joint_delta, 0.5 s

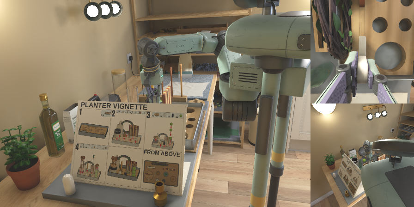R joints 66 114 -70 123 -67 99 -48, 599 -20 214, 6 -17 -98, -94 -33 0, 13. Torso joints 616. Base. Camera -44 840 625, 56 -74 -37, -81 -58 -7

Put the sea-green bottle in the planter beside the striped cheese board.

R500499499501499499501515 B500500500
